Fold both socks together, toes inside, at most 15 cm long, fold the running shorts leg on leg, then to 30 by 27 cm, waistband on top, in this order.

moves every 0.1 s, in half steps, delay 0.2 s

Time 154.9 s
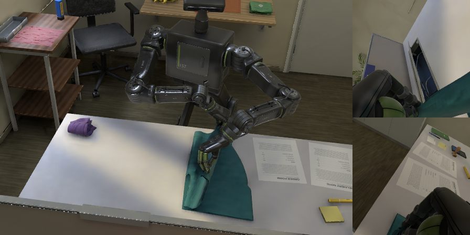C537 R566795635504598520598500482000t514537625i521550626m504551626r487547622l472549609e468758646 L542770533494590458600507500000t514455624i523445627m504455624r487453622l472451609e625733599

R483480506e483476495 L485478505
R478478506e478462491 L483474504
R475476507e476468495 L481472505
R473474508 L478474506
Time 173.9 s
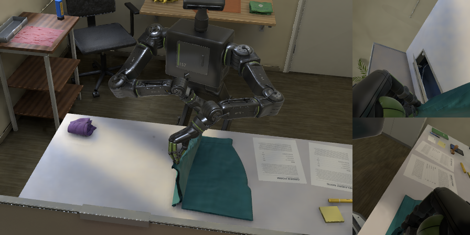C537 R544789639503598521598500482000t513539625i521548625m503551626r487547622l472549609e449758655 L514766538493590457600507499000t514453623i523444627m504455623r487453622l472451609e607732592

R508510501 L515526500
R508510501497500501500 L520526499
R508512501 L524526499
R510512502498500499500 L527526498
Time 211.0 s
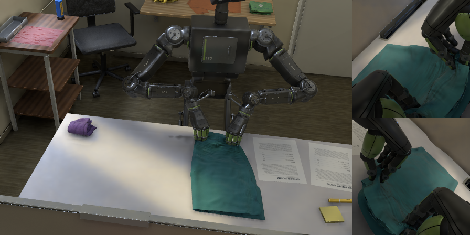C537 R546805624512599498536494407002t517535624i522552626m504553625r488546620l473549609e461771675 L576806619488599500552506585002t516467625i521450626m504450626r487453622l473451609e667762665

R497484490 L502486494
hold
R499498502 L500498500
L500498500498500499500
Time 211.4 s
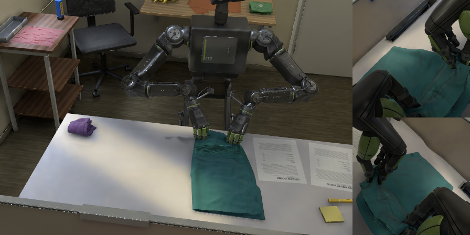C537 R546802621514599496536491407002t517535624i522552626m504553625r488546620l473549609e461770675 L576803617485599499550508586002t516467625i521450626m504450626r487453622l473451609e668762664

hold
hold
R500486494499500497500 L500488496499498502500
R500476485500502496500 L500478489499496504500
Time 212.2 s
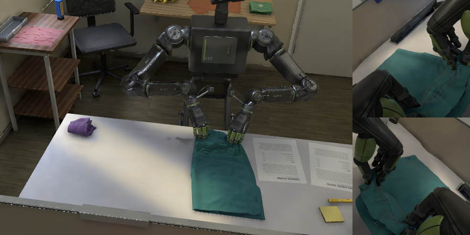C537 R546796617517598496534490407002t517535624i522552626m504553625r488546620l473549609e461768672 L576798613482598498547511588002t516467625i521450626m504450626r487453622l473451609e667760663

R499474480498500495500e501484487 L500478485499494504500
R499476480e500488489 L500478483499494504500
R499478480499502497500 L500480483500496504500
R500478478499502497500 L500480483500496504500
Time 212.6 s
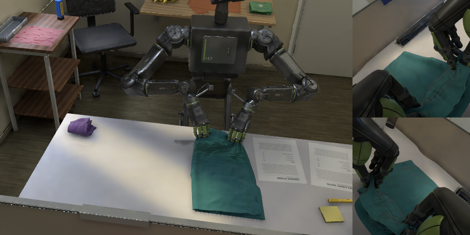C537 R546791612520598495534488407002t517535624i522552626m504553625r488546620l473549609e461765670 L576794609480598497543512590002t516467625i521450626m504450626r487453622l473451609e667759662

R500480478500500496500 L501482481499496502500
R500480478 L501482481499494502500
R498482478499500497500 L500484483500494504500
R501482477500502496500 L501484481500496504500
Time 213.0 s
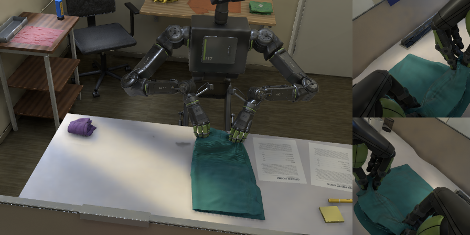C537 R546787607522597495533487407002t517535624i522552626m504553626r488546620l473549609e462763667 L576791605478597496540513591002t516467625i521450626m504450626r487453622l473451609e666758660

R501482477 L501484481499496502500
R499484476499500497500 L499484480499496502500
R499486476499500497500 L499486480500494504500e496490490
R500486478 L501488481
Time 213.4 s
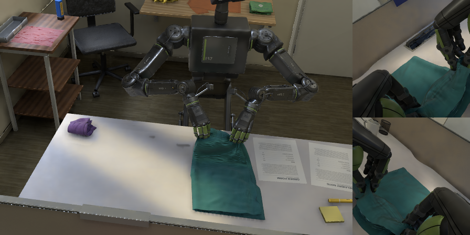C537 R546784602524597494532486406002t517535624i522552626m504553626r488546620l473549609e463762665 L576788600476597496537513592001t515467625i521450626m504450626r487453622l473451609e664757659

R501490487501500498500 L503492488
hold
hold
hold
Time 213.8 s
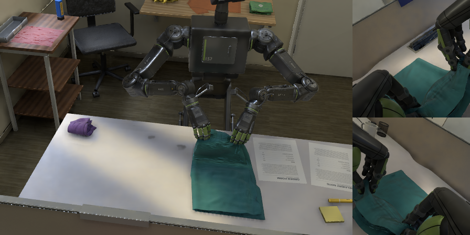C537 R546782598526597495532486406002t517535624i522552626m504553626r488546620l473549609e464761664 L576787597474597495535514593001t515467625i521449626m504450626r487453622l473451609e664755657

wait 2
B505500500
B516500500
B529500500
B540500500
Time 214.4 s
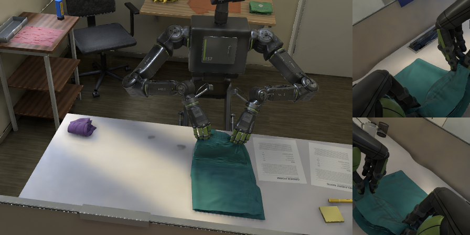C537 R546782598526596494532486406002t517535624i522552626m504553626r488546620l473549609e464761661 L576786597474597495535514593001t515467625i521449626m504450626r487453622l473451609e664756654

B546500500
B546500500
B541500500
B531500500
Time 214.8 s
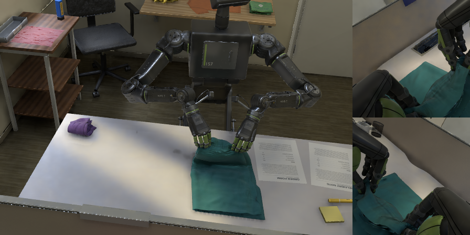C537 R546783579526597495532486406002t517535624i522552626m504553626r488546620l473549609e464761642 L575787578474597496535514593001t515467625i521449626m504450626r487453622l473451609e664756636

B518500500
L500494511
hold
hold
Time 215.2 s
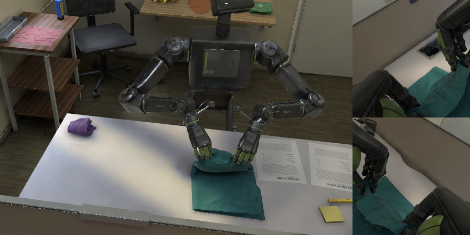C537 R545783567526597495532487406002t517535624i522552626m504553626r488546620l473549609e463761633 L575787566474597496535513593001t515467625i521449626m504450626r487453622l473451609e664755627

hold
hold
hold
hold
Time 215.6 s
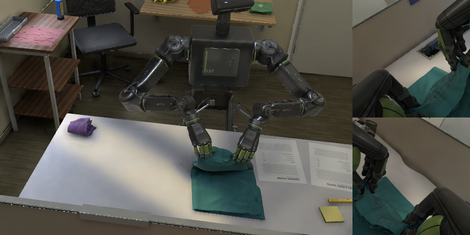C537 R545782568526597495532486406002t517535624i522552626m504553626r488546620l473549609e463761633 L575787567474597495535514593001t515467625i521449626m504450626r487453622l473451609e663756627

hold
hold
hold
hold
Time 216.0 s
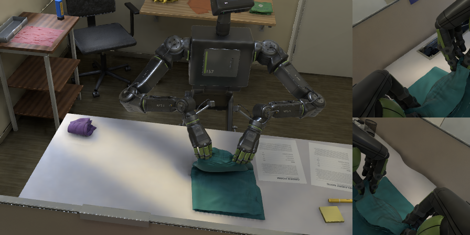C537 R545782568526597495532486406002t517536624i522552626m504553626r488546620l473549609e463761633 L575787567474597495535514593001t515467625i521449626m504450626r487453622l473451609e664756627

R501504492503500499500 L500504494502496501500
R501510481 L501510487504494501500
R501514477504498500500 L502514486506494502500
R502514479504498500500 L502512486506492502500
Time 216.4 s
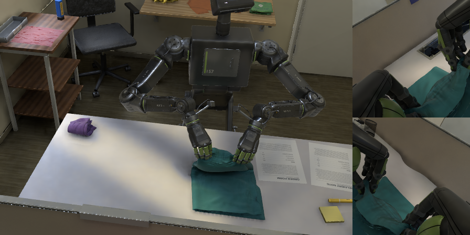C537 R546784566526596496532487406002t517535624i522552626m504553626r488546620l473549609e464762632 L575788565474596496532512594001t515467625i521449626m504450626r487453622l473451609e663756626

R502514479503500497500 L502512486504492501500
R501514481503500499500 L501512487504494500500
R500516483504500500500 L500514489504494500500
R500514483504498500500 L501514487503494499500
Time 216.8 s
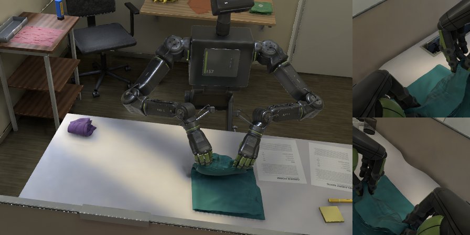C537 R546787561527596499533490406002t517535624i522552626m504553626r488546620l473549609e467762631 L576792562473596499528509596001t515467625i521449626m504450626r487453622l473451609e660757625

R500516483504498501500 L501514487503494499500
R500518485504500501500 L500514489504494500500
R502518486504500501500 L499516491
R502518486 L500516489503496499500
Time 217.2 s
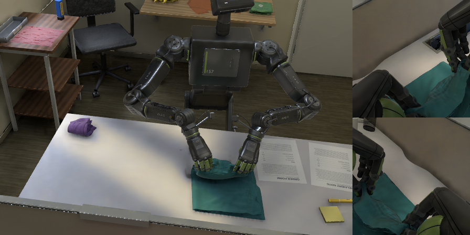C537 R546791557526596503534494406002t517535624i522552626m504553626r488546620l473549609e470762629 L576795559474596501523506597001t515467625i521449626m504450626r487453622l473451609e658759624

R501518487502498501500 L500516489503494499500
R499520487504498501500 L500514489504496500500
R499520487504500501500 L499516491504496500500
R501520487504500501500 L499516491503496499500
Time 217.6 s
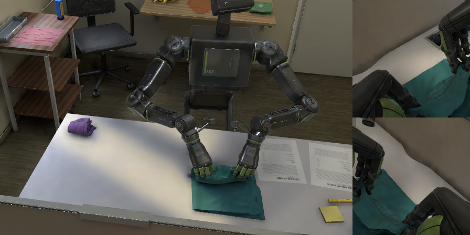C537 R546796553526597506535496406002t517535624i522552626m504553626r488546620l473549609e472763627 L575799556474597503520503598001t515467625i521449626m504450626r487453622l473451609e656760624

R500522489504498501500 L501516492503496499500
R500520489 L501516492
R500522489503500503500 L499516491503498499500
R501522492 L501516492504498500500
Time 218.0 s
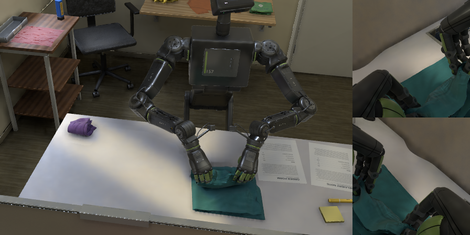C537 R546801551525597508536499407002t517535624i522552626m504553626r488546620l473549609e475764626 L576803554475597504518501598001t515467625i521449626m504450626r487453622l473451609e653761623

R501522492502500501500 L500516494504498500500
R499524491504500501500 L500518496
R500522494 L499518493502498501500
R500520494502500501500 L500516494503498499500
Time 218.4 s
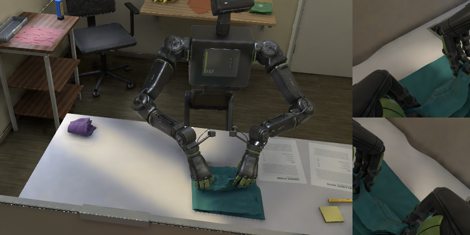C537 R546806548524597511536502407002t517535624i522552626m504553626r488546620l473549609e479765625 L575807552475597506517498599001t515467625i521450626m504450626r487453622l473451609e651762622

R499514497 L501510498
hold
hold
hold
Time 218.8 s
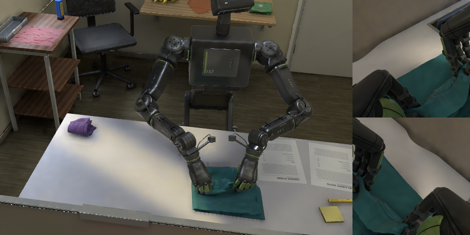C537 R546810547523597512536503407002t517535624i522552626m504553625r488545620l473549609e480765625 L576811551475597507516497599001t515467625i521450626m504450626r487453622l473451609e650763622

hold
R501492498 L499492497
R500486496 L500486494
R500484494 L499484491
R500486494 L499486491
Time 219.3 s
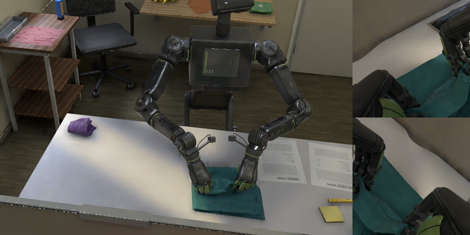C537 R546809546523597512536503407002t517535624i522552626m504553625r488545620l473549609e480765624 L575810550475597507516497599001t515467625i522450626m504450626r487453622l473451609e649762622

R500490494 L499488491
R500494494 L502492490
R501496492 L502496490
R500500489 L501498487e492492493
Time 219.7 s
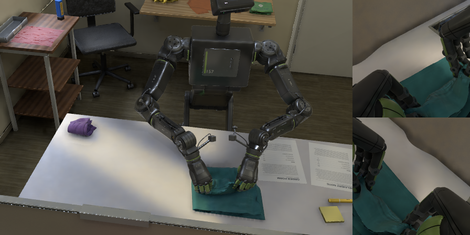C537 R546807544523597512536503407002t517535624i522552626m504553626r488545620l473549609e482764623 L575808548475597507516497599001t515467625i522449626m504450626r487453622l473451609e648761620

R500502489497498501500 L499500487498500499500e492492493
R499502491 L499500487496500499500
R500502494497498501500 L500502489
R500504494495498502500 L501502492498500499500
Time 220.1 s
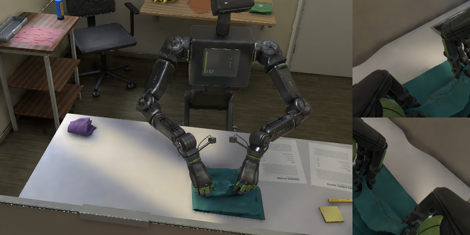C537 R546808542522597512536503407002t517535624i522552626m504553626r488545620l473549609e483763622 L575808545476597507516497599001t515467625i522449626m504450626r487453622l473451609e647760619

R500508496 L500504494496500499500
R501510498497498501500 L500508496
R501510498 L500512496499500497500
R500510500497498501500 L500512496499500497500
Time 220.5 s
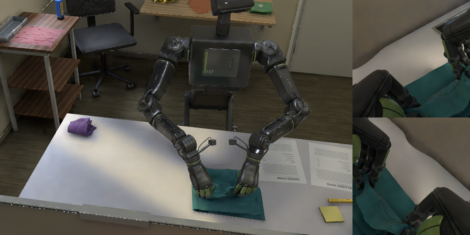C537 R546810540521597509537501407002t517535624i522552626m504553626r488545620l473549609e484764622 L575810543477597505516499599001t515466625i522449626m504450626r487453622l473451609e645760619

R499506502
L499500502498500499500
hold
hold
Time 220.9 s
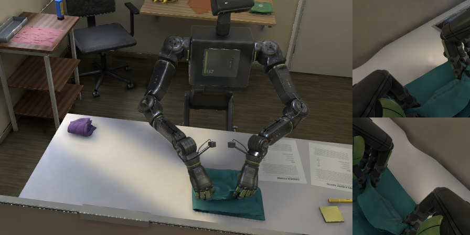C537 R546811540521597508539500408002t517535624i522552626m504553626r488545620l473549609e485764622 L575812542478597504516500599001t515466625i522449626m504450626r487453622l473451609e644761619

R502500501t506549470i496469483r500498499l499500500 L500498500498500499500t507451470i496530483r500499500
R503500499498500499500t503537481i498480490m501494495r499506501l498507501 L499496497496500500500t505462481i498518491m500505495r499493501l498494501
R503498497496500499500t500508496i499504498m500511499r499515502l498515502 L499496497t501491496i499494499m499487500r499481501l497482501
R503498499496500499500t498484500i500520500m500520500r499526502l500526500 L500496496496500500500t500514500i500479500m500478500r500474500l499475500
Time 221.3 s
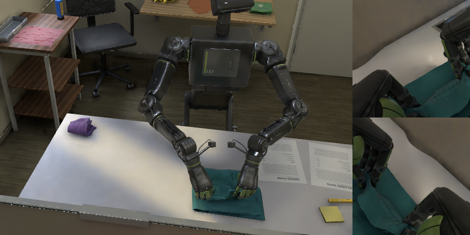C537 R546811539521598508539499408002t517536624i521553626m504553625r488547620l472551610e485764622 L575812541478598502516501599002t515466624i521449626m504450626r487451622l472449610e644761619

R503496499496500499500t499478501i501522499m500518500r500520500 Lt500521501i501477499m501482499
R503496497496500499500t499476501i500519499m500514500 L499496497496500500500t500522500i500480498m501485499r501488499l501490499
R503496497496500499500i500507499m500505500r500508500l501505499 L499496497496500500500t500509500i500492499m500493500l502494499
R503496497494500500500t500498500i500501500r500505500 L499496497496500500500t500501500i500499500
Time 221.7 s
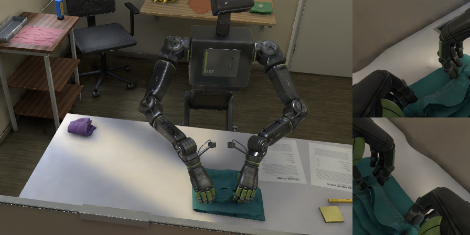C537 R547811538522597505539496408043t515518624i521576626m504575625r487572621l472576610e485764622 L575812540478597499516504599042t515482624i521424625m504427625r487425622l471425610e644761619

R503494499t500503500i500498500 L499496497t500498501i500502501
R501496498496500499500t500504500 L499496497496500499500
R501496496496500499500 L499496497496498500500
R503496497496500499500 L499496497496498500500
